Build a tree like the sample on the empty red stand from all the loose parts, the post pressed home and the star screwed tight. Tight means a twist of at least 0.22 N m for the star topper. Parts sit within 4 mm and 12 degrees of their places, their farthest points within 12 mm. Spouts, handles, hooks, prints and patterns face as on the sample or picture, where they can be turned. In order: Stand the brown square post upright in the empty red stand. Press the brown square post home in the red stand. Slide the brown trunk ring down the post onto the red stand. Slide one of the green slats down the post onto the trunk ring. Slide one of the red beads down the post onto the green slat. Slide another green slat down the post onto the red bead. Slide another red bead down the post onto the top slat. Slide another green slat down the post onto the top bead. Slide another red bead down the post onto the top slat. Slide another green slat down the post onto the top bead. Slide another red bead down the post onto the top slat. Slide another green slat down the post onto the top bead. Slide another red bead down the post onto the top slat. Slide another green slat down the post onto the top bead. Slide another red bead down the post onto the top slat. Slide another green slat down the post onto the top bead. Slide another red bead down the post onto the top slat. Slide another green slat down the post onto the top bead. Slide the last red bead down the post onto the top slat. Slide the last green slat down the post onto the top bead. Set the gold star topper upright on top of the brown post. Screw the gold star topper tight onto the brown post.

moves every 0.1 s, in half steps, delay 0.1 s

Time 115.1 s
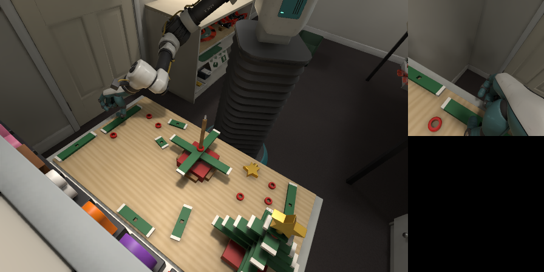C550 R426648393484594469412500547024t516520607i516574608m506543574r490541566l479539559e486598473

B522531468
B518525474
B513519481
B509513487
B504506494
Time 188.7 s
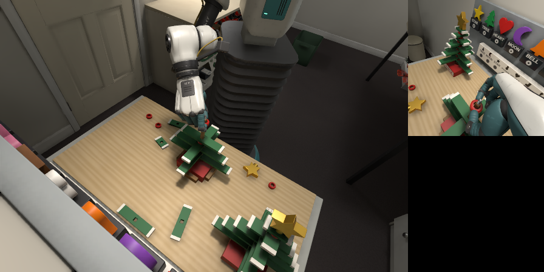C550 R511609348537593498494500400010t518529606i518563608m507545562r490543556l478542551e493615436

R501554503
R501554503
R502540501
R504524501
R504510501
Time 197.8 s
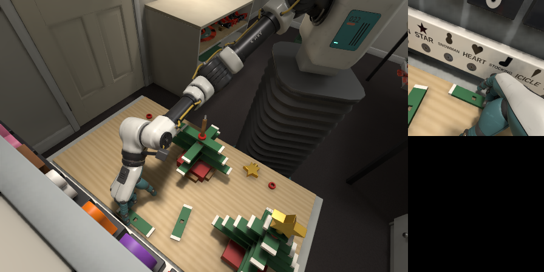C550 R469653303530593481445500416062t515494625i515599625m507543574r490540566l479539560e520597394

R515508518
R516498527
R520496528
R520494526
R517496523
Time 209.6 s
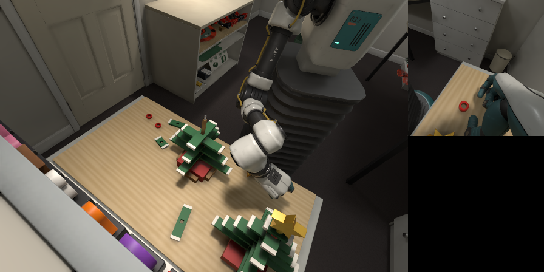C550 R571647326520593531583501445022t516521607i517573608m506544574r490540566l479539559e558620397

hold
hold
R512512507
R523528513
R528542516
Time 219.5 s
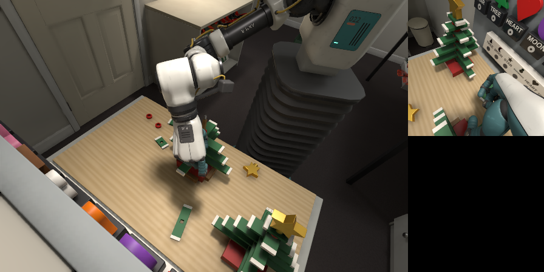C550 R512614324538590521494525403024t516520606i517574608m507543575r490540566l478539560e507591413

R504502495
hold
R502496501500500500500
hold
R502498501500502500500
R504502495499516502500
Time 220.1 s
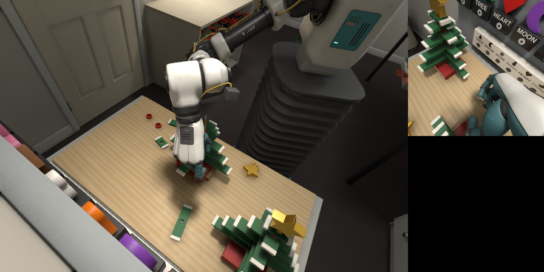C550 R513615322539590517483526405024t516520606i517574608m507543575r490540566l478539560e508592413

R504508489501530503500
R503512486501538503500
R500514487501540504500
R498514487501540504500
R498516487501540504500
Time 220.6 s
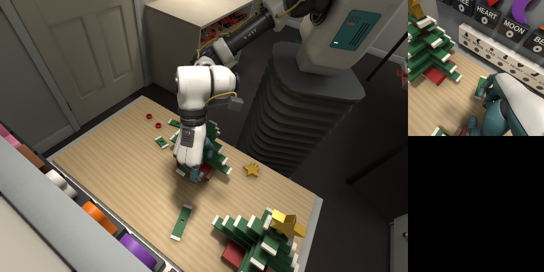C550 R512618319541591507457526414024t516520606i517574608m507543575r490540566l478539560e514599412

R497518486501538504500
R495518483498538506500
R493520483498540506500
R493522483498540506500
R493522483496538505500
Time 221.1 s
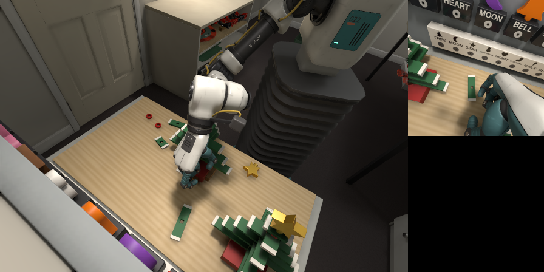C550 R511624314537592492429523434024t516520606i517574608m507543575r490540566l478539560e526609406

R493522483496538505500
R491522484496540505500
R491524484495540507500
R492524482495538507500
R493524483493538508500
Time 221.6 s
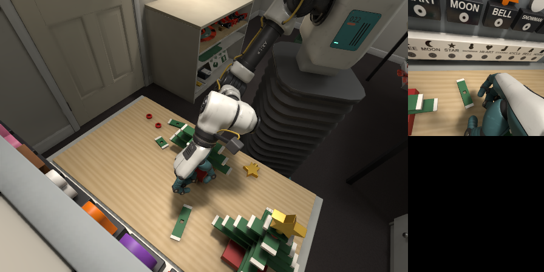C550 R508631309528593477409518461024t516520606i517574608m507543575r490540566l478539560e539614400

R495522485493538508500
R496522488495538509500
R496520488495538509500
R498522487494540511500
R500522481494538511500
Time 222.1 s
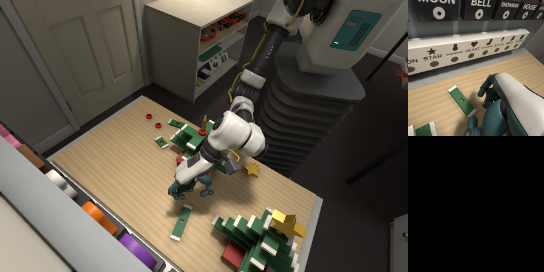C550 R505637304512593466401510493024t516520606i517574608m507543575r490540566l478539560e551617394

R502524477494538511500
R497530480494538511500
R495536485496536511500
R494534494497528509500
R495528502495520507500
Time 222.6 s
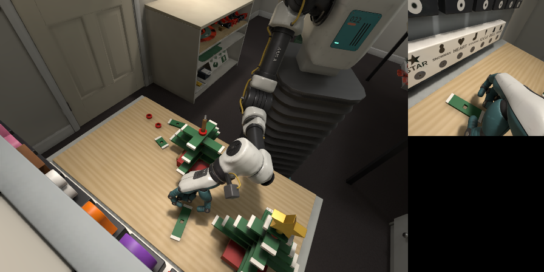C550 R503645299491592461403501525024t516520606i517574608m507543575r490540566l478539560e559615386

R496514505
hold
hold
hold
R496510492
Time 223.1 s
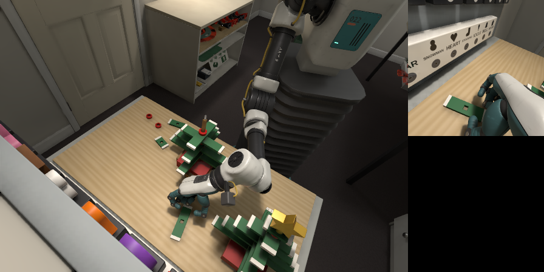C550 R502648300487591460405500531024t516520606i517574608m507543575r490540566l478539560e559615387

R489524483
R486536480
R489540483
R495534490
R499524497
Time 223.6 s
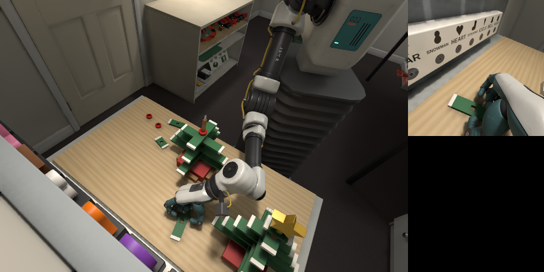C550 R499657295487591461405500531024t516520606i517574608m507543575r490540566l478539560e558612382

R502510501
hold
hold
Rt500504500i500495500
hold
Ri500495500
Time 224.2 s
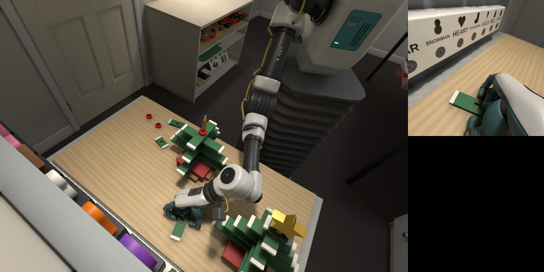C550 R499659295487591460405500531020t516522606i517571608m507543575r490540566l478539560e558612382

Rt501503500i501495500
Ri501495500
Rt501502500i501495500
Ri499500500
Rt500502499i500497499m500500499r500500499l501500499
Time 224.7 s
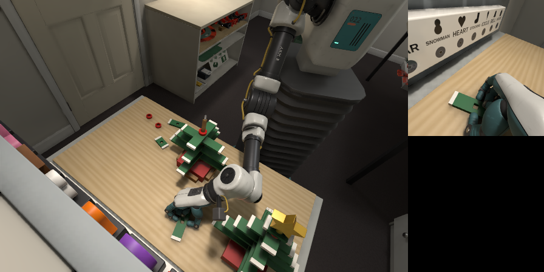C550 R499659295487591460405500531014t517525607i518565608m507543575r490540566l478539560e558612382

Rt500506498i501493497m500500497r500500497l501500497
Rt500509497i502490495
Rm500500497r500500497l501500497
Rt500511496i502488495m500500497r500500497l501501497
R502492501m500500497
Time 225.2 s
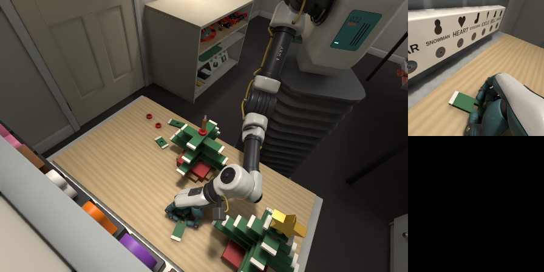C550 R499659295487591460405500531013t517526607i518565608m507543571r490540562l479539556e558612382

R502480501m500500497r500500497l500500498
R502462501t500507496i501491496m500500497l500500498
R503446499500488500500t500505497i501493497m500500497r500501497l500500498
R504436495501476498500m500500497l500501498
R505432491501466498500m500500497
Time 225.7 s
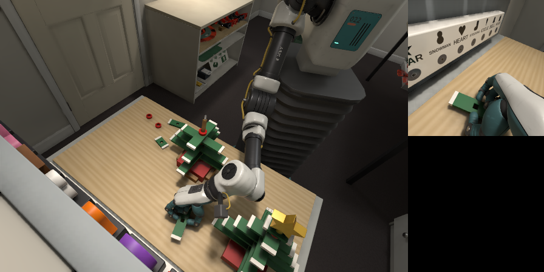C550 R499652295489591460403500526013t517527607i517565608m507543566r491541558l479540553e557613384

R507432488503462499500m500501498r499501499l500501499
R509434486503460499500
R511432487501458498500
R512432490499458497500m500501499r500501499l500501499
R514430490501458498500
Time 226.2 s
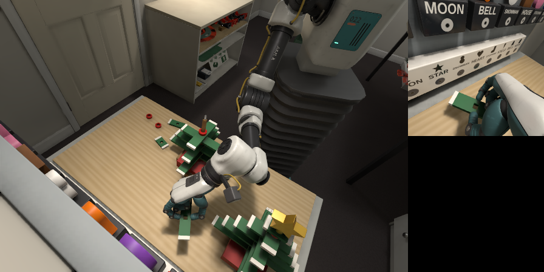C550 R502636291505591460400502492013t517527607i517565608m507544563r490542557l478541552e551613386

R514432490500460500500
R514432490500460500500
R516434491500460500500
R516432491498460499500
R517434493498460499500
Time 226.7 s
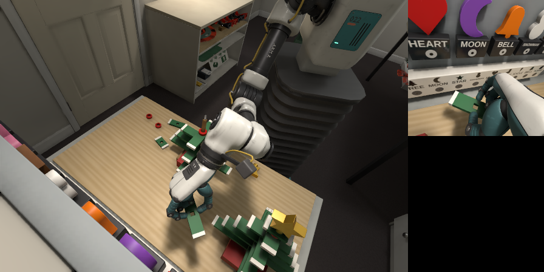C550 R506619289519591464409502458013t517527607i517565608m507545562r490542556l478542551e544609385

R517432495498458499500
R518434496500458500500
R518434496500460500500
R520434497498460499500r500501500
R520434499497460501500
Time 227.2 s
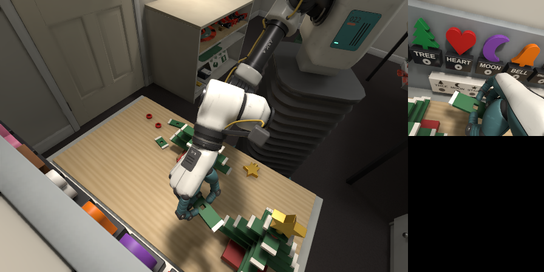C550 R510604288531591473430502429013t517527607i517565608m507545562r490542556l478542551e534602383

R519434500497460501500
R521438501498462499500
R516450502498470499500t500506497i502492497
R512464502498478499500
R508478503498488499500i501492496
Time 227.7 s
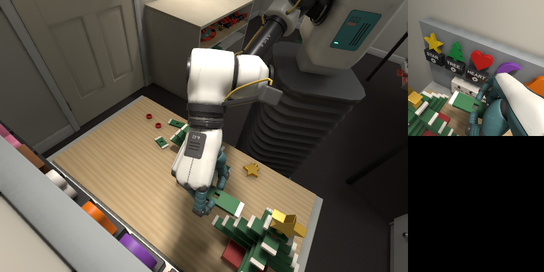C550 R515590288537591482456500410013t517527607i518565609m507545562r490543556l478542551e528594379

hold
hold
R503496503500500500500
hold
B496501498
B486502493
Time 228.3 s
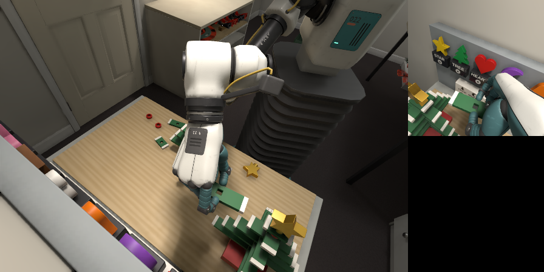C550 R515588288538591483459500409013t517527607i517565608m507545562r490543556l478542551e528594380

B472504486
R504490512 B459507480
B449509475
B443510472
B442510472
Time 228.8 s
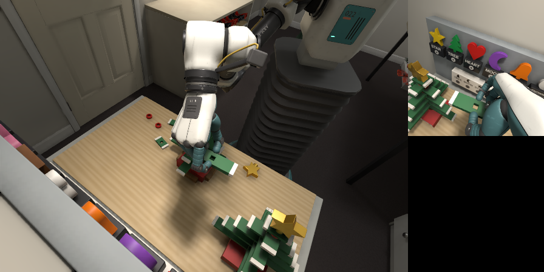C550 R512588315537591480453500412013t517527607i517565608m507545562r490543556l478542551e531594410

B446510473
B455509477
B466506483
B479503489
hold
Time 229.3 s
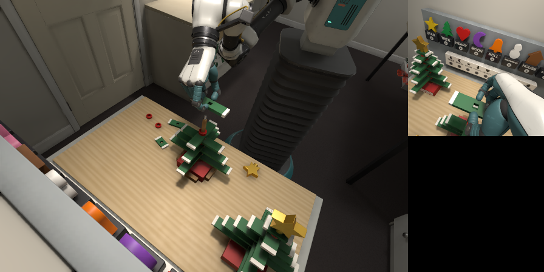C550 R512588350535591477445500416013t517527607i517565608m507545562r490543556l478542551e538594437

R496502492502500501500
hold
hold
hold
hold
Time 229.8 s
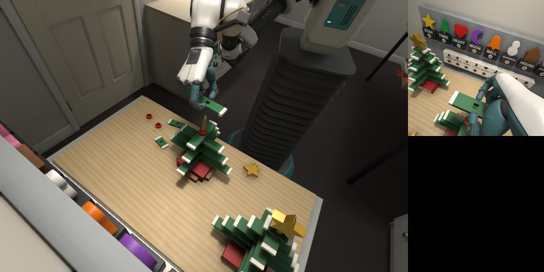C550 R510589348535591477445500416013t517527607i517565608m507545562r490543556l478542551e537594437

hold
hold
hold
hold
R504496501
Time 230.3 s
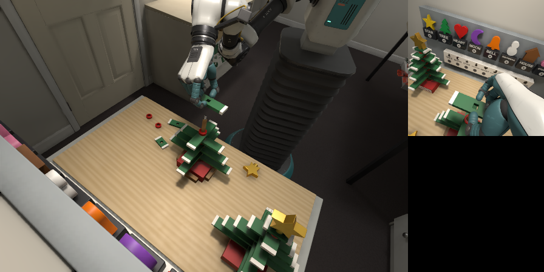C550 R511588349535591477445500416013t517527607i517565608m507545562r490543556l478542551e538594438

R504500501
R502516494
R500532489500498500500
R502540490
R501538496
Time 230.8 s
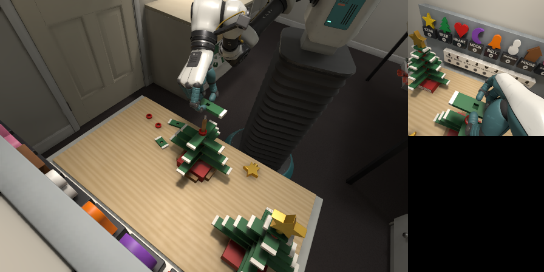C550 R510593348535591478446500416013t517527607i517565608m507545562r490543556l478542551e539595438

R502530501
R501524503
R504522501
R504526501t499506497
R504534501
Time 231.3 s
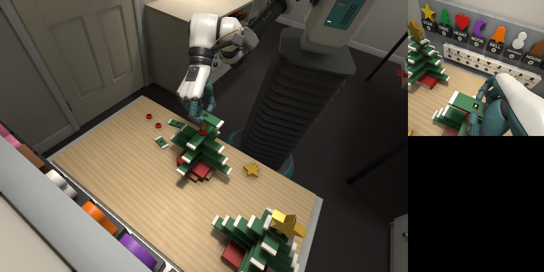C550 R510601347535591477446500416013t517527607i517565608m507545562r490543556l478542551e541599440

R502542501
R502540501
R504534501
R504524501
R504516501
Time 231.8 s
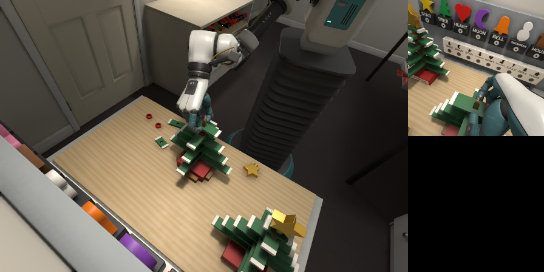C550 R510611347535591478446500416013t517527607i517565608m507545562r490543556l478542551e543602443

hold
hold
hold
hold
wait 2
R503494503
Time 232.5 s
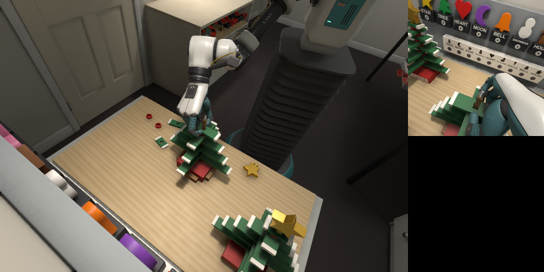C550 R511613347535591478446500416013t517527607i517565608m507545562r490543556l478542551e543602443

hold
hold
Rt500505497
Rt500502499i501496499
Rt500499500i500501500
Rt500497500i500503500
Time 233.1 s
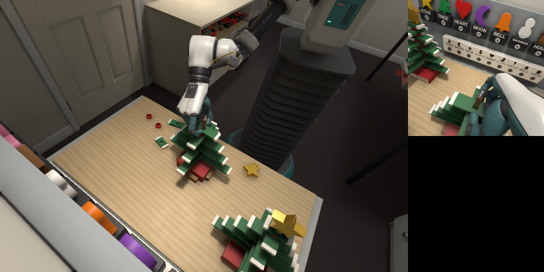C550 R511613347535591478446500416014t517527607i517566609m507545562r490543556l478542551e543603443

Rt499495501i499505500
Rt499495500i499507499m500499504r500499502l500499501
Rt500497499i499505499m500499506r500500504l501498505
Ri500502499m500500506r500499504l500499504
Rm500500506r500497504l501498504
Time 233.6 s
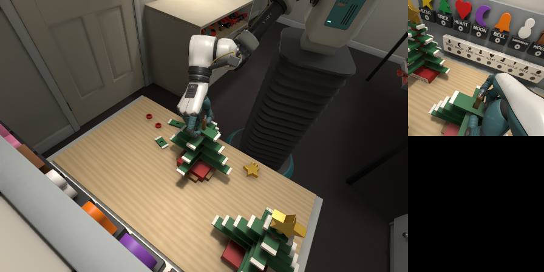C550 R511613348535591478446500416023t516521606i516573608m507544568r490543560l478540555e543603444

Rm500500505r500497504l501498503
R501494503m500499504r500499505l501499503
R493486508
R481474517r500500502l500500501
R468464525r500500501l500500501
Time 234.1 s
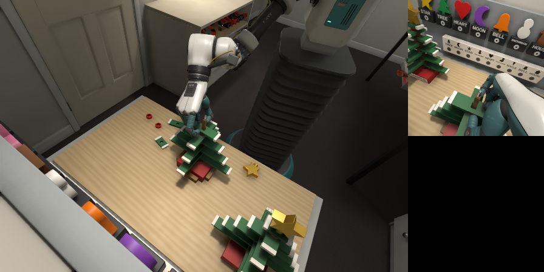C550 R509611349535591478446500416022t517521606i517573608m507543574r490540565l479539558e541601445

R456464533l500500501
R443484545502498501500
R433512557
R431536562502498501500
R433548563m500500501
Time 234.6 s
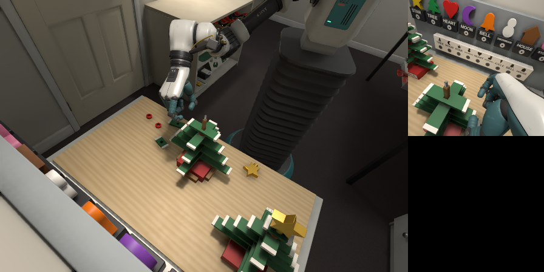C550 R493611360535591479447501415022t517521606i517573608m507543574r490540566l479539559e529595456

R439554563501500503500
R441556564503500503500
R445558565
R444560567
R448560566501502503500
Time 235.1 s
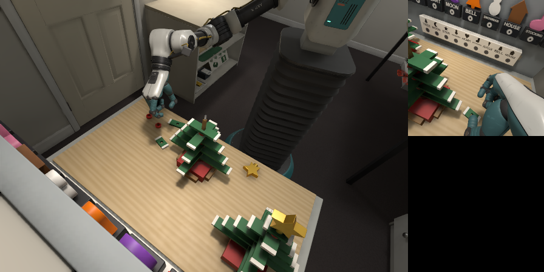C550 R478626376534592481447502415022t517521606i517573608m507543575r490540566l479539559e523591470

R450560567
R457564567501502503500
R462566563501502504500
R474558550499502504500
R486546533499502504500
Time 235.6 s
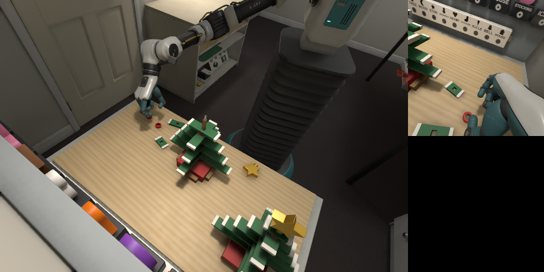C550 R466643392532593480446501416022t517521606i517573608m507543575r490540566l479539559e522589477

R496526516
hold
R504498501
hold
hold
R510510491
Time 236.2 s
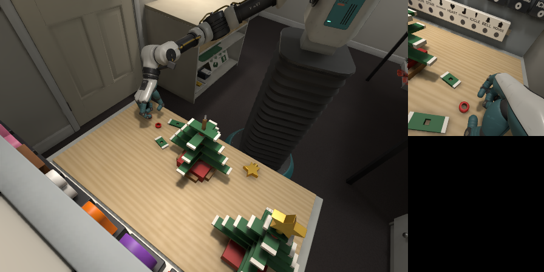C550 R465647394531593480445500416022t517521606i517573608m507543575r490540566l479539559e522590478

R518526481
R521542476
R518544479
R513540488
R508528496
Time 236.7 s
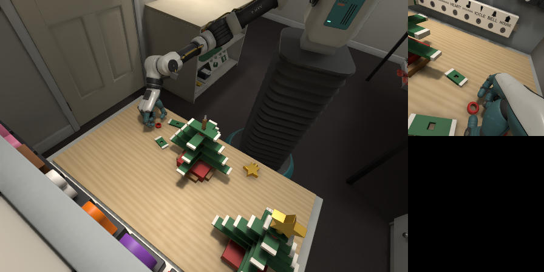C550 R469657389531593480445500416022t517521606i517573608m507543575r490540566l479539559e527596471

R504514501
hold
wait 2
Rt501505500i501495500
hold
Ri500495500
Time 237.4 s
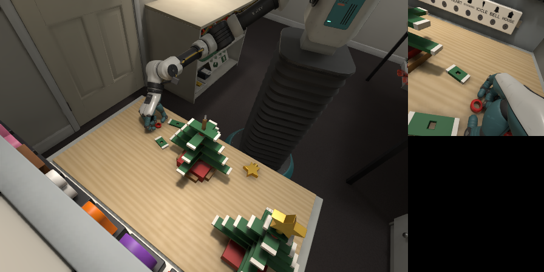C550 R469659389531593480445500416018t517523606i517570608m507543575r490540566l479539559e527596469

Rt500502500i500495500
R504494501i501495500
Rt500502500i501495500
Rt500503500i500495500
Rt499500500i499500500
